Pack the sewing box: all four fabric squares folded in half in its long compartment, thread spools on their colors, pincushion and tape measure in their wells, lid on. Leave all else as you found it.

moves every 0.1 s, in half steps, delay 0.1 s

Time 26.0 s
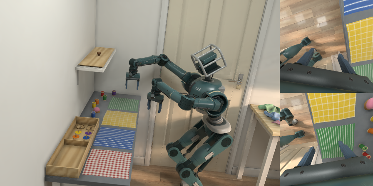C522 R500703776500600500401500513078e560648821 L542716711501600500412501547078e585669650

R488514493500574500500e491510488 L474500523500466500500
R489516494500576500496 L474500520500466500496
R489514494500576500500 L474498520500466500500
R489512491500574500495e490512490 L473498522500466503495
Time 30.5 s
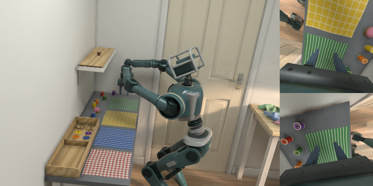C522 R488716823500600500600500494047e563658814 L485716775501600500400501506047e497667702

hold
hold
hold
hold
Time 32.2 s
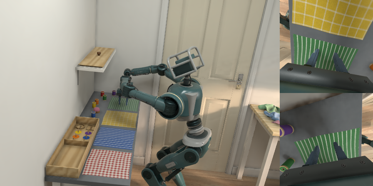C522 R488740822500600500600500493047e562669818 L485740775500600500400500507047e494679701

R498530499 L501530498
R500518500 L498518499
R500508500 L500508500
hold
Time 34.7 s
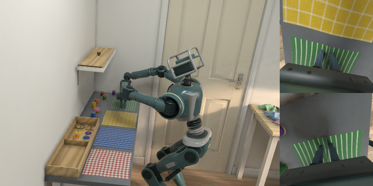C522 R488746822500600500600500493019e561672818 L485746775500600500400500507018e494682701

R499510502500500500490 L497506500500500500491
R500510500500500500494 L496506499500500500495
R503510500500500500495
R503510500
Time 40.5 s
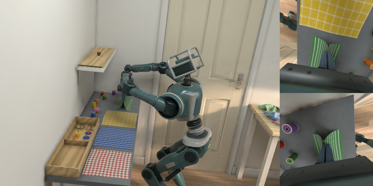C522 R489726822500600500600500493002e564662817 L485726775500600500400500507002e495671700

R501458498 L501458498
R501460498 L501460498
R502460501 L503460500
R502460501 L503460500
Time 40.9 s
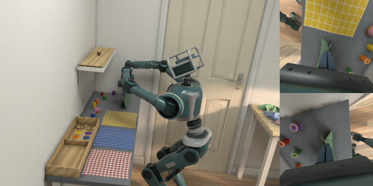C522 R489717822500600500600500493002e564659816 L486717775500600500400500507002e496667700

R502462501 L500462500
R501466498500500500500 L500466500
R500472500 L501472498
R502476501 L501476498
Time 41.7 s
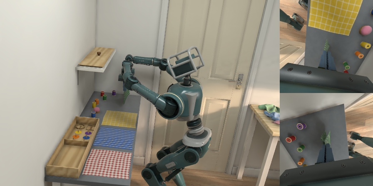C522 R489706822500600500600500493002e564655814 L486706775500600500400500507002e498662701

hold
hold
hold
hold
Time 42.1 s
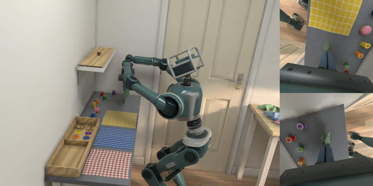C522 R489706822500600500600500493002e564655814 L486706775500600500400500507002e498662701

hold
R500500497 L498500496499502502500
R499498492500502503500 L496500492
R496498482501504506500 L491498483500502503500
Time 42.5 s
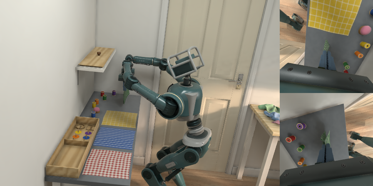C522 R489706821499600500600501492002e565655814 L486706774499600500400499508002e498662701

R497498475501506506500 L488498473501504506500
R495496464499508507500e513478500 L483498464501508508500
R494496455500510510500e514474498 L478498457501510511500
R495496448501510511500e514478498 L475496450501512511500
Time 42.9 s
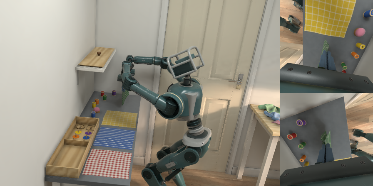C522 R489705813493600500599507486002e567651815 L482705766493600501401493513002e494661692

R495496445503512512500 L475496448501512511500
R493494444503512512500 L473496446501512511500
R493496441503512512500 L473496446503512512500
R491498443503512512500 L472496448503512512500
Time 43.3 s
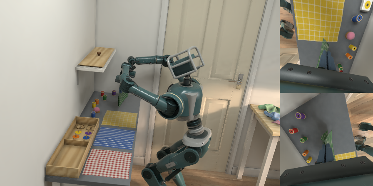C522 R487704801484599504596516478002e570646813 L477705755484599504404484522002e490660678

R493496441503512512500 L473496446501512511500e493492434
R493496441504512511500 L475496448501512511500
R493496441504512511500 L474496449503512512500
R493496441503512512500 L472496448504512511500
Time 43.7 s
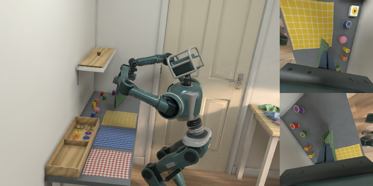C522 R486704788476597508592526470002e569641808 L471704743476597508408474531002e489660664

R493494441503512512500 L473496446504512511500
R493496441504512511500 L475496448504512511500
R491496440506512512500 L474496449504512511500
R493496444504512511500 L474496452504512511500
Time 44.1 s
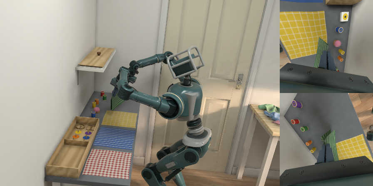C522 R485703775468594514586535462002e568636800 L465703731469594514414466538002e490662650

R494496449504510508500 L478496457504510511500
R494498459504508508500 L483498466504508508500
R495498468502506507500 L488498473503506505500
R499498479502504504500 L490498480502504504500
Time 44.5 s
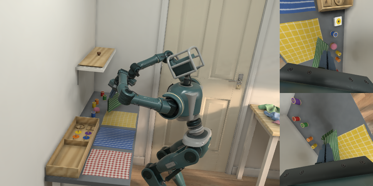C522 R483702765463591519581541458002e566633793 L462702723464591519419459542002e492665640

R500498487502504501500 L493500489
R499500494 L498500496
L498500499500500500500
L500500500
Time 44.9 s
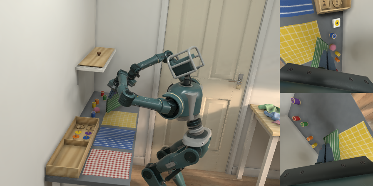C522 R483702764463591520580542457002e565633791 L461702722463591520420458543002e492665638

hold
hold
hold
hold
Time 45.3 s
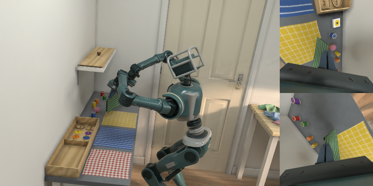C522 R483702763463591520580542457002e565633791 L461702722463591520420458543002e492665638

hold
hold
B500502501
B499505503
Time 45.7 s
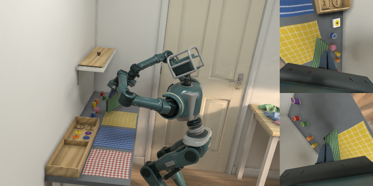C522 R483702763463591520580542457002e565633791 L461702722463591520420458543002e492665638

B499508505
B499512507
B499515509
B498518511
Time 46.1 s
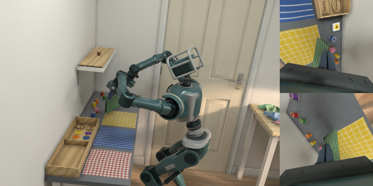C522 R480702756463591519581542458002e562633785 L459702714463591519419458541002e492665631

B498520512
B498523514
B498526515
B497528517
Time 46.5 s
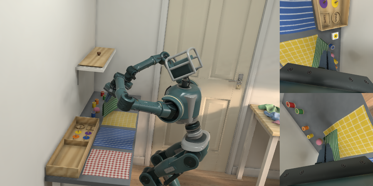C522 R475702742462591518582542462002e555633775 L455702699462591517417458538002e492665617

B497530518
B497532519
B497534520
B496535521
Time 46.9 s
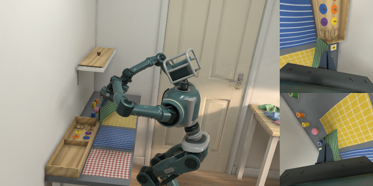C522 R468702722461591515585542467002e546633759 L450702678461591515415458533002e492665598

B496536522
B496537523
B496538523
B496539523
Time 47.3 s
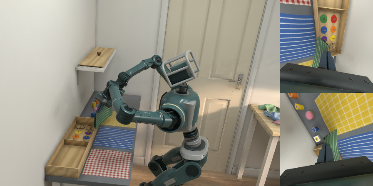C522 R461702697460591513587542473002e537633740 L447702652460591512413458527002e494665576

B496539523
B496539523
B496538523
B496537523
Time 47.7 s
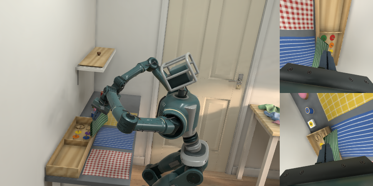C522 R456702671459591510588542479002e528633719 L445702625459591510412458521002e497665552

B497537522
B497536521
B497534520
B496533520
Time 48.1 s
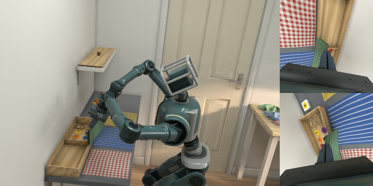C522 R453702647459591507590542485002e522633699 L445702600459591507410458515002e502665531

B497532519
B497529518
B497526516
R500500503499500502500 B498525515
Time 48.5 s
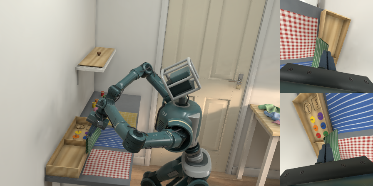C522 R452702627459591505590542490002e518633683 L446702580458591505410458510002e507665514

R500500500 B498522513
B498519511
B498516510
B499513508
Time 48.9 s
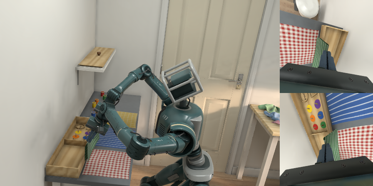C522 R452702614458591503590542493002e516633672 L448702566458591503409458507002e511665502

B499511506
B500507504
B500504502
hold
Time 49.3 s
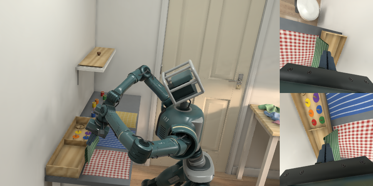C522 R451702608458591503590542494002e515633668 L448702561458591502409458505002e512665498

hold
hold
hold
hold
hold
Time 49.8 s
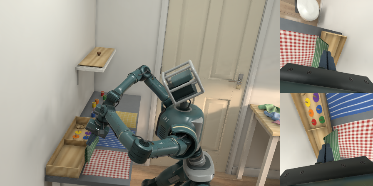C522 R451702608458591502590542494002e515633668 L448702561458591502409458505002e512665498

R497500500 L497500500
R494498501 L494498501
R490498500502500501500 L490498500500500503500
R486498499 L486496499
R480496500500498503500 L481496498500500503500
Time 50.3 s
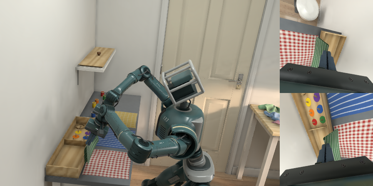C522 R450702608457590503590543494002e514634667 L447702561457590503410457505002e512665499

R476494502501498506500 L477494500500500503500
R470494502501500506500 L470494499501500506500
R464496500501500506500 L464494500499500507500
R462496500501500506500 L462496500501500506500
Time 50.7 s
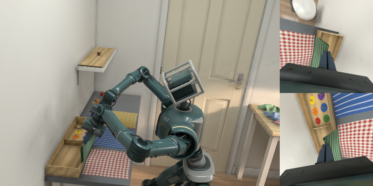C522 R444701608454589503589546495002e512636665 L441701561454589503411454505002e510665501

R460496502499500507500 L460496502501498506500
R458496502499500507500 L459496501499498507500
R458498502501500508500 L460496502499500507500
R459498501 L459498501501500508500
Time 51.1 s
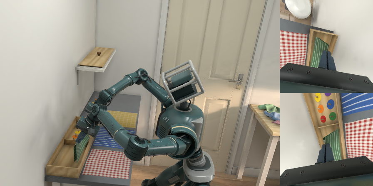C522 R435700609450587503587550495002e510639663 L432700561450587502413450505002e507666504

R459500501501498506500 L460500502502500507500
R456500504501498508500 L458500502501500506500
R456500504501500508500 L456500504499500507500
R455502503501502508500 L455502503500500510500
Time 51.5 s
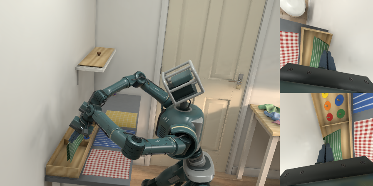C522 R425700609446584503584554496002e507643660 L423700562446584503416446504002e504666508

R454506504501500508500 L453506502501500508500
R454508504500500510500 L453506502501500508500
R454508504500500510500 L456508504501500508500
R459510504 L459510504499500507500
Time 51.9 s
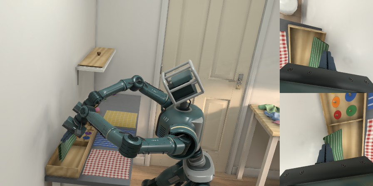C522 R416701609441581503581559496002e504649657 L413701562441581503419441504002e500668512

R465512503501500506500 L463512502499500504500
R470514502 L470514502500500503500
R478516503e487532495 L479518501
R483524502 L482524501
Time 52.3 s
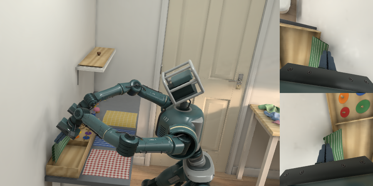C522 R408704610438579503579562496002e501656654 L406704563439579503421439504002e498670515

R483530502 L484530501e494508508
R487532500 L488532499e496506505
R492530501 L493528499
R496528502 L496526502
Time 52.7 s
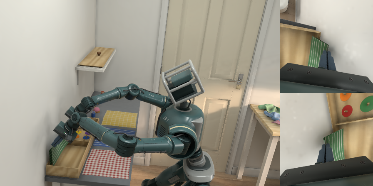C522 R405710610438579503579562496002e499661653 L403710563439579503421439504002e497672517

R496520502 L497520500
R499514502e494514505 L498514499
R500508500e495512506 L498508499
R499504502 L500504500
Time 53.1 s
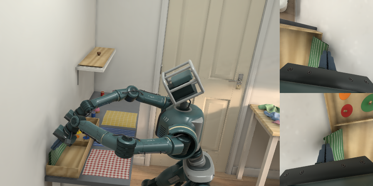C522 R405714610438579503579562496002e498664653 L402714563439579503421439504002e496674517

hold
R500500500
hold
hold
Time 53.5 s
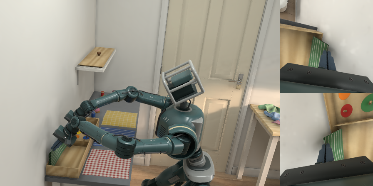C522 R404715610438579503579562496002e498664653 L402715563439579503421439504002e496674517

R500502500 L498502499
R500508500 L498506499
R500514500 L500514500
R502518501 L500518500
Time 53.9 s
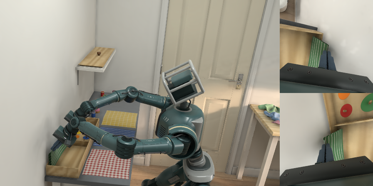C522 R404716610438579503579562496002e498665653 L402716563439579503421439504002e496675517

R502520501 L501520498
R504522501 L506522499
R513518500500500497500 L514518498498500499500
R521512499501500496500 L522514497498500496500
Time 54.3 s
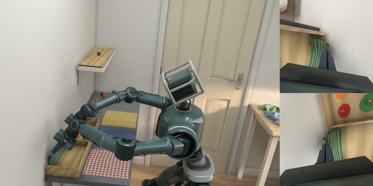C522 R406721610439579503579561496002e498665655 L403720563439579503421439504002e497676515

R528508499499500494500 L530510498499500494500
R532510497501500493500 L531510496501500493500
R530512498501500493500 L530510498501500493500
R527512498499502492500 L525512497499500492500
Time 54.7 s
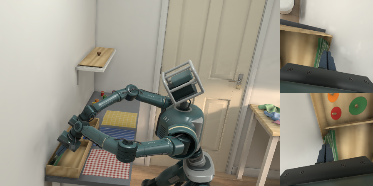C522 R412723609443582503582558496002e498662658 L410723562443582503418443504002e499676512

R526514500499500492500 L524514498499500492500
R523516500499500492500 L523516500499500492500
R521516499500500490500 L522518497499500492500
R520518498500500490500 L520518498499500492500
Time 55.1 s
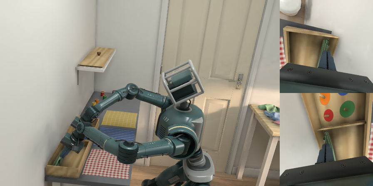C522 R417726609448586503585552495002e498662659 L415726562448585503415448505002e500677510

R517516498501500493500 L517514498499500492500
R513512500499500494500 L513512500501498493500
R510508500499500494500 L508508499499500494500
L506506499500500497500
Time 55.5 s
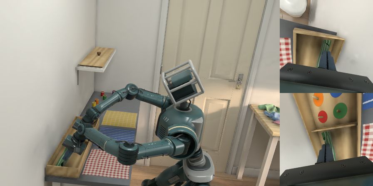C522 R421729609453588503588548495002e498663660 L418729562453588503412453505002e500677510

R502502501
hold
R500500500
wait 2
R502502501500500497500 L501502498500500497500
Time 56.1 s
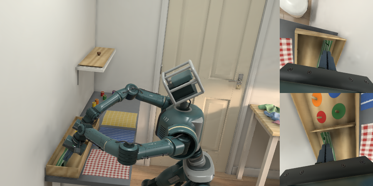C522 R421729609453588503588547495002e498663660 L418729562453588503412453505002e500678510

R504504501 L503504500
R507508501499500494500 L508508499499500494500
R511512499499500492500 L514512498499500492500
R516516499500500490500 L514514498499500489500
